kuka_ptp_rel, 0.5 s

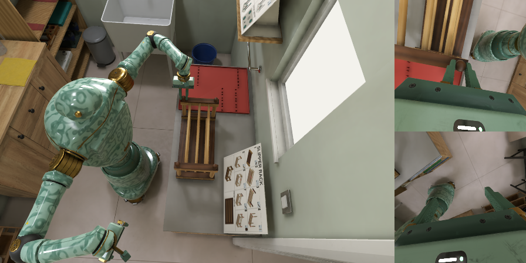R joints 139 76 -108 106 158 -138 83, 402 -425 309, 0 0 -100, 0 -100 0, 110. L joints 114 89 -92 124 142 -102 -4, 374 340 238, 11 -33 -94, -95 -30 -1, 23. Torso joints 304. Base. Camera 660 -317 1297, -12 41 -90, 94 35 3

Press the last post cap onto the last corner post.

R: PTP_REL {A1 0.07, A2 0.33, A3 0.00, A4 0.16, A5 0.01, A6 -0.12, A7 -0.04}
L: PTP_REL {A1 1.30, A2 -0.60, A3 1.79, A4 -0.41, A5 3.07, A6 -3.14, A7 2.48}
L: GRIP(0.5)
